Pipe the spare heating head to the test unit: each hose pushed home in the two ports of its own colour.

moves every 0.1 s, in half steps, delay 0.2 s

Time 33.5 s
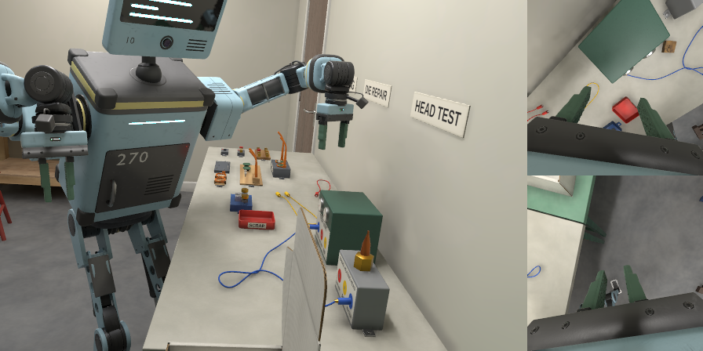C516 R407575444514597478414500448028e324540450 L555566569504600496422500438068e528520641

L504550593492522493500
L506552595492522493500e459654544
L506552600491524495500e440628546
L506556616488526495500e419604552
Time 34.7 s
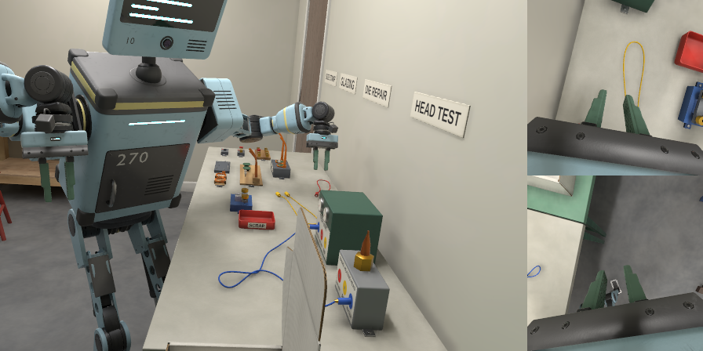C516 R407575444514597478414500448028e324540450 L560603640502593463400499492028e489577680

L506562613487524500500
L505556602489522501500
L506552592492518501500
L506544576494514500500
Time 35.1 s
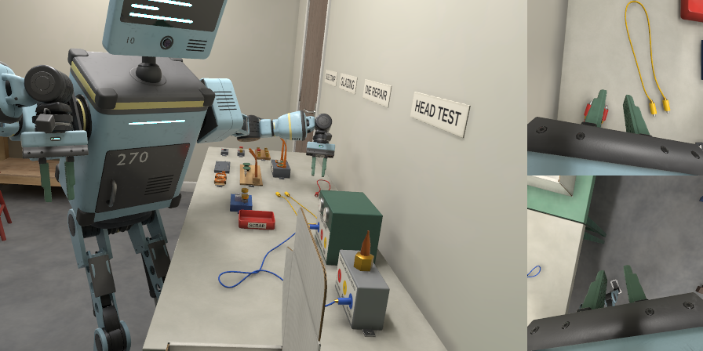C516 R407575444514597478414500448028e324540450 L562616666495589454401500511028e487577681

L506534558497510500500
L504520535
hold
hold
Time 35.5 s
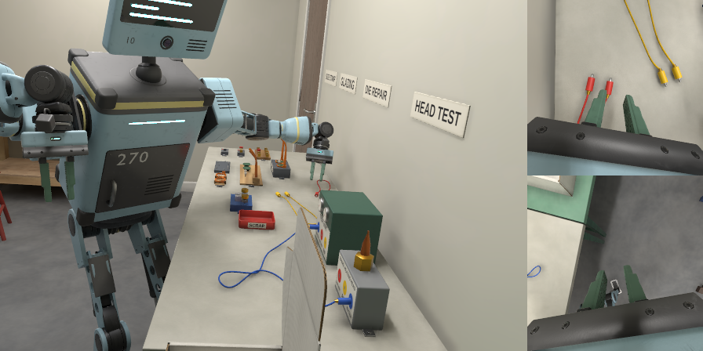C516 R407575444514597478414500448028e324540450 L563625681490586450402500520028e496574678

hold
L504518483
L509538468500498500500
L510548467500496500500
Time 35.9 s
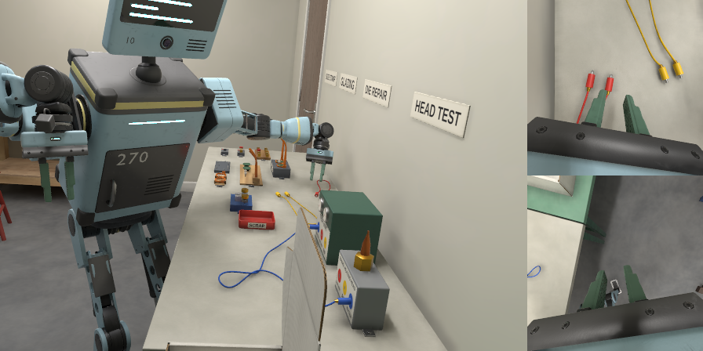C516 R407575444514597478414500448028e324540450 L563626682490587451402500520028e498574677

L508550472
L504542483500498500500
L501530493
L500514500
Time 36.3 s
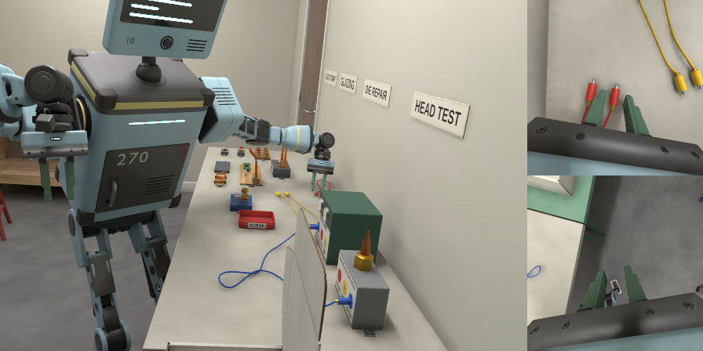C516 R407575444514597478414500448028e325540450 L565636675491587451402500518028e497579676

hold
L500502500
L500502500500500500472
hold
hold
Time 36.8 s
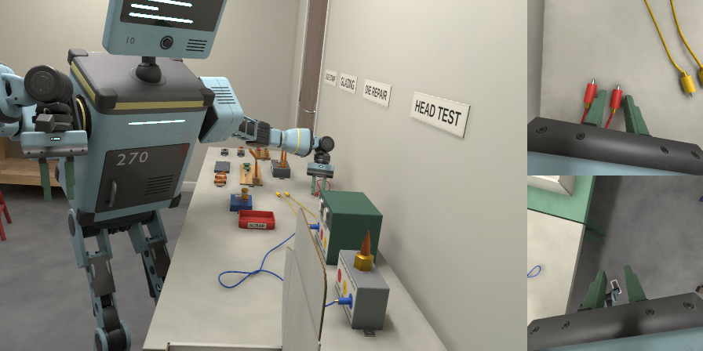C516 R407575444514597478414500448028e325540450 L565639675491587451402500518028e498580675

hold
hold
hold
L500474500502498501500
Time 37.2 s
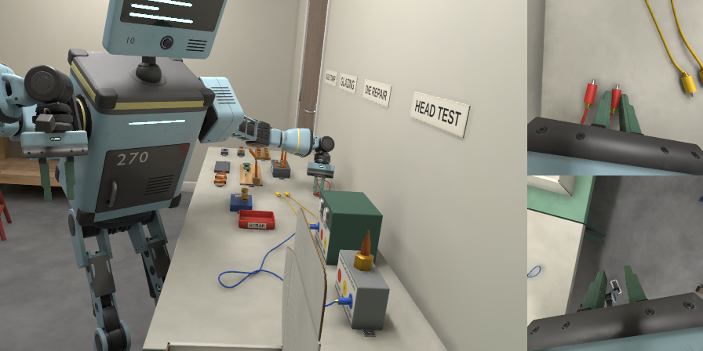C516 R407575444514597478414500448028e325540450 L565639675492587451402500518013e498580675

L498444499502496501500e486478517
L501410493501490498500e474470525
L500388487503480500500
L501378480507476501500
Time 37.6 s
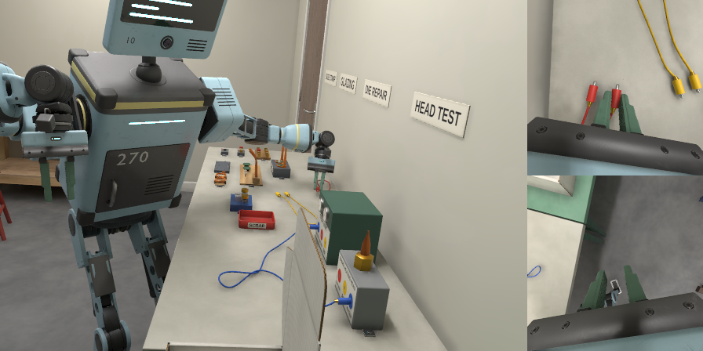C516 R407575444514597478414500448028e325539450 L565631674492587451401500515013e496578677

L502378470510472501500e470462522
L502384452513470500500e477458520
L502394433516468503500
L503416413516466503500
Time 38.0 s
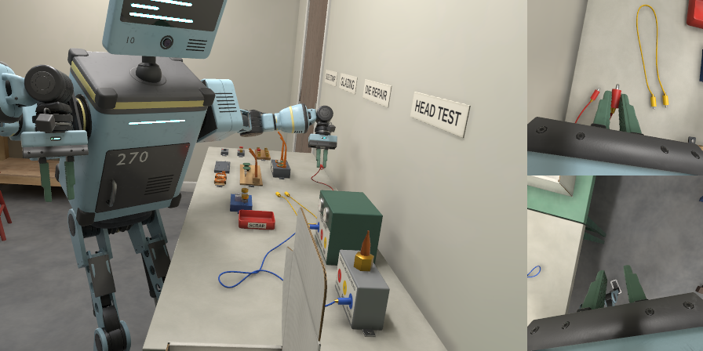C516 R407575444514597478414500449028e324539450 L565604669502590457400500495013e489571682

L505438396517464504500
L502466384516464506500
L502486375515462505500
L495498374512460505500
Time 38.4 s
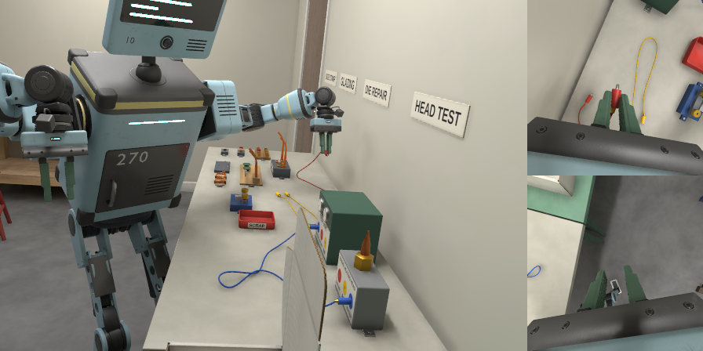C516 R407575444514597478414500449028e325539450 L565588649509595470405500470013e490566683

L486500375509460505500
L478502378506460505500
L472500379502458504500
L464500379499458502500
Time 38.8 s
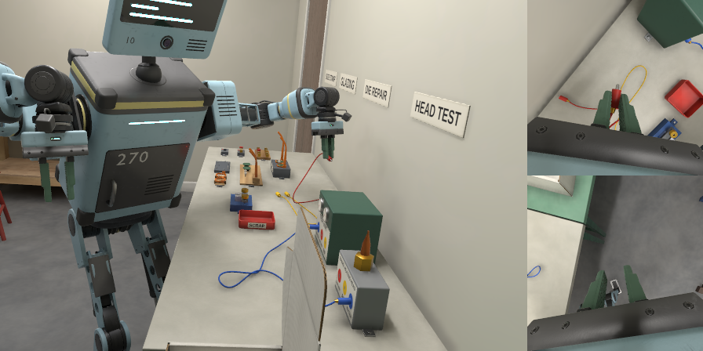C516 R407575444514597478414500449028e325539450 L563587622513598482417501444013e499562679

L457500381497458497500
L451500385495458493500
L446500388494460492500
L443502388492460488500
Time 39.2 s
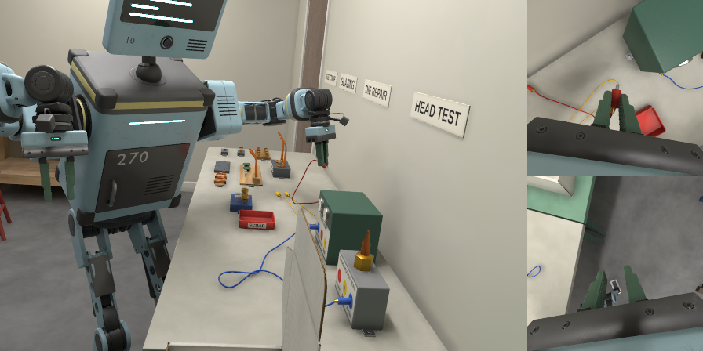C516 R407575444514597478414500449028e325539450 L554587595519597487438501421013e511557671

L440504388492460485500
L441514391492462485500
L445526392492464485500
L456548404495466485500
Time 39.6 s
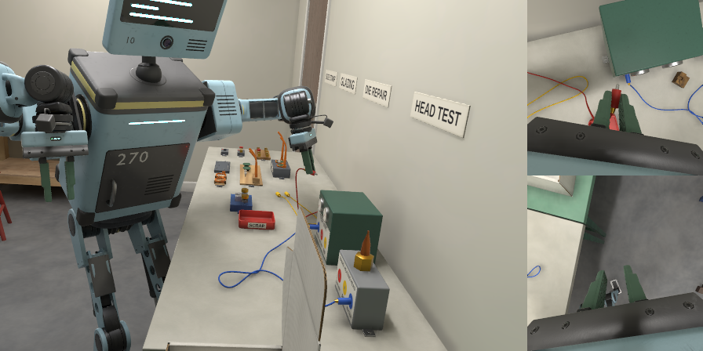C516 R407575444514597478414500449028e325539450 L541588571532594489464501407013e526550657

L468570420496468486500e546472363
L490594450496470486500e528488390
L511608478498472487500e516502416
L527614497499476492500e509512437
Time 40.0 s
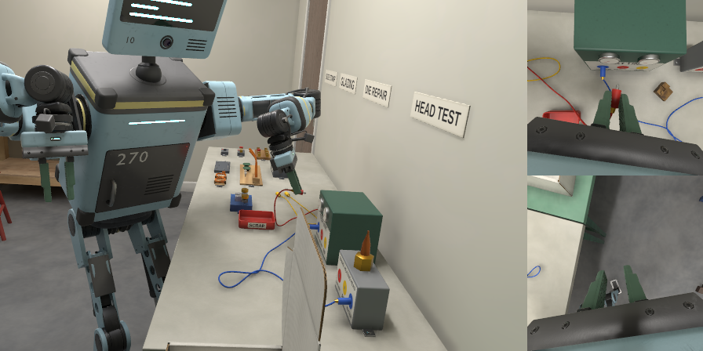C516 R407575444514597478414500449028e325539450 L532601552544590495488501401013e539541627

L537606503500478494500e506514450
L539578504498486496500e503508471
L534548506498492499500e501506490
L520520504
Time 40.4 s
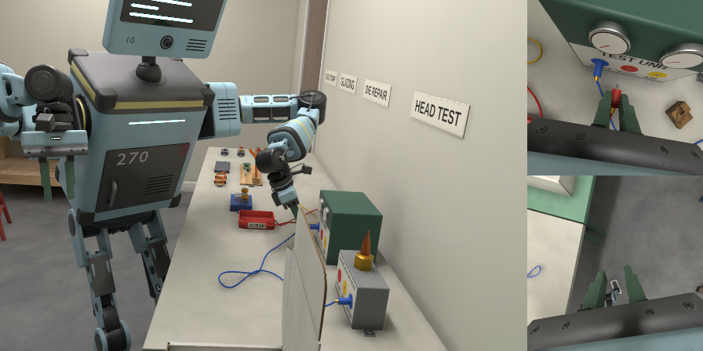C516 R407575444514597478414500448028e325539450 L538624550550587504506501400013e542542612

hold
hold
hold
hold
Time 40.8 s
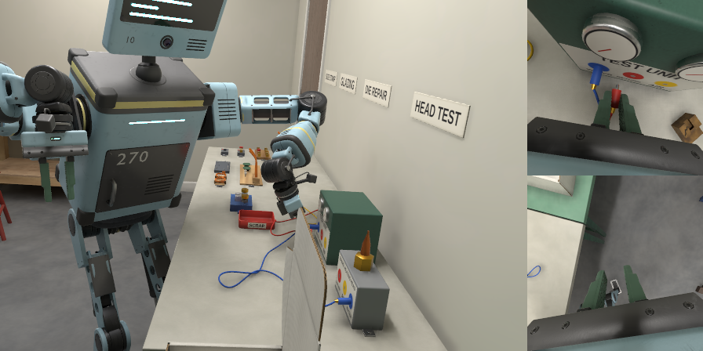C516 R407575444514597478414500448028e324539450 L542628551550587504508500400013e542543610

L500500500
L504500495
L506500487
L508500481
L511500478
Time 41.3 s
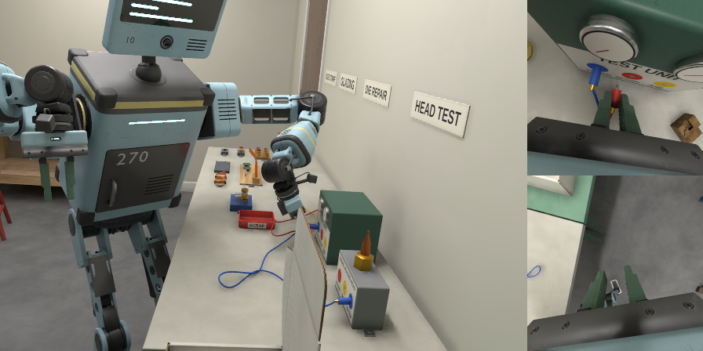C516 R407575444514597478414500448028e324539450 L542628550550587504508500400013e542543610

L513498482
L512498489
L512500495
L514500499
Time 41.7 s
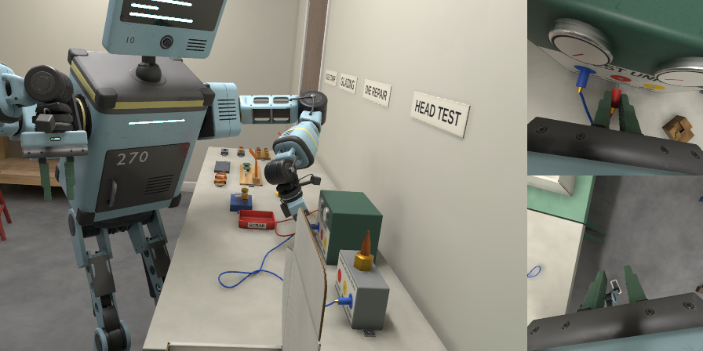C516 R407575444514597478414500449028e324539450 L545628546550587504508500400013e542543607

L517500502
L519500503
L523500501
L530500502
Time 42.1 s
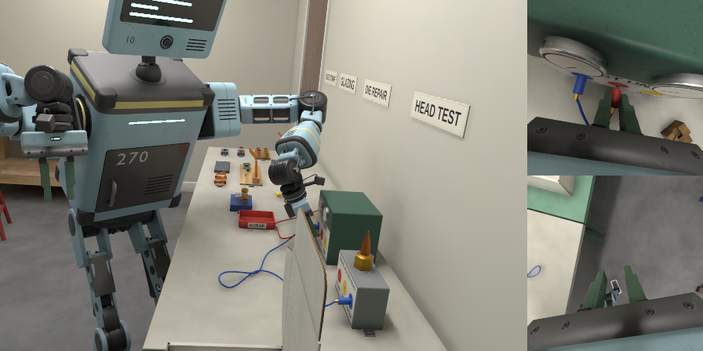C516 R407575444514597478414500448028e324539450 L547628546549587504508500400013e542542607

L536500502
L541502501
L543502502
L543502502
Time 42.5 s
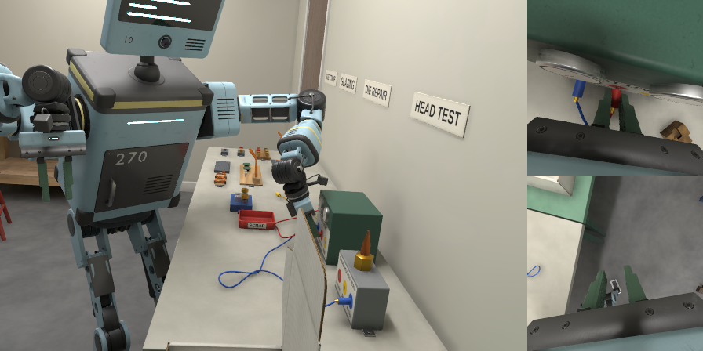C516 R406575444514597478414501449028e324539450 L548628546547588504507501400013e542542609

hold
hold
L523502501
L511502499
L501500498
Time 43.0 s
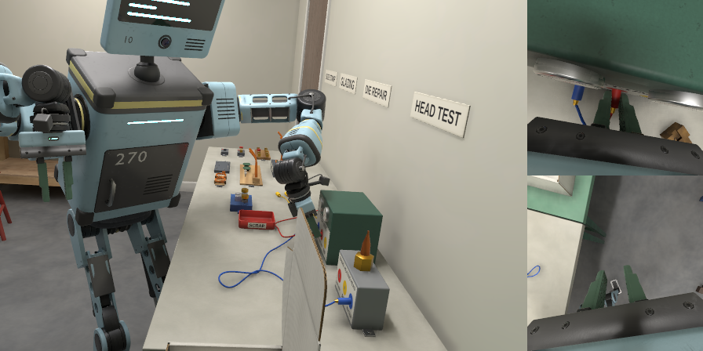C516 R406575444514597478414501449028e324539450 L549628546547588504507500400013e542542610

L496500499
L493500499
hold
hold
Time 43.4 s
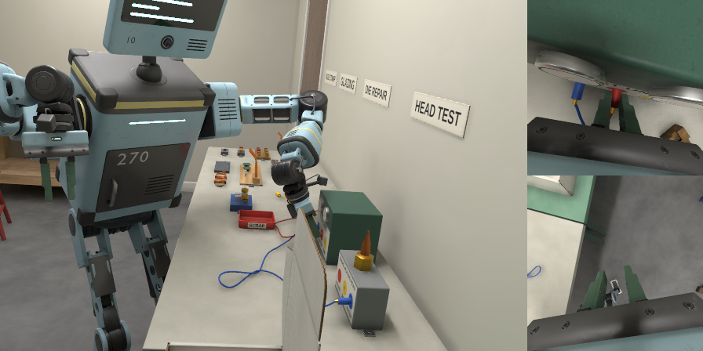C516 R407575444514597478414500448028e325539450 L549628546550587504508500400013e542542608

L497500500502500501515
L497498500
L490482499499500502500
L479462497
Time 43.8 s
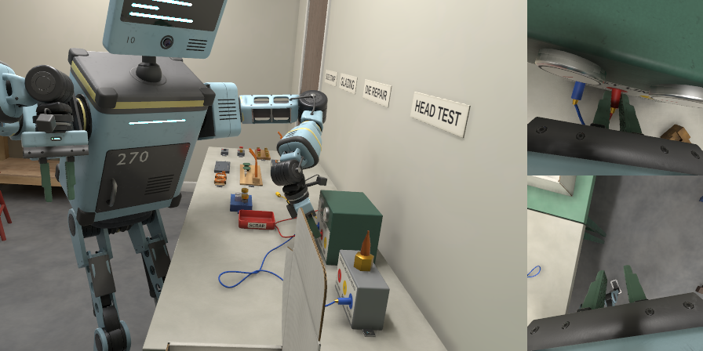C516 R407575444514597478414500448028e325539450 L549628546550586505508501400022e542542608

L460440497
L444424494e495470496
L436416492
L433416492
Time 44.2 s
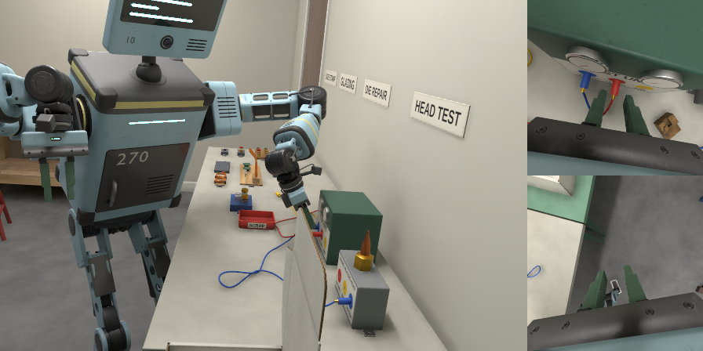C516 R407575444514597478414500448028e324539450 L542618546550587504508500400028e541538608

L436426495
L444440494
L457462495
L471482497
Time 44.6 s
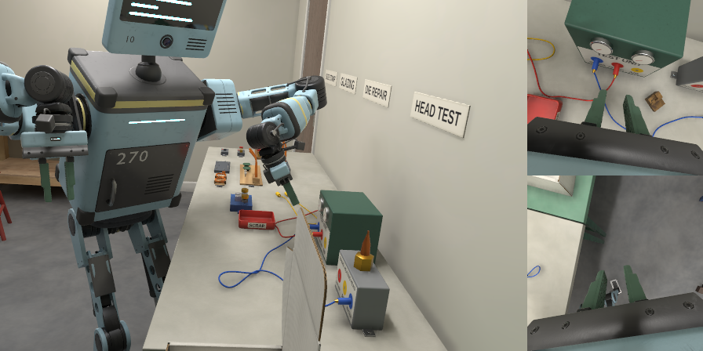C516 R407575444514597478414500449028e324539450 L528601545550587504508500400028e539529606

hold
hold
L500500500
hold
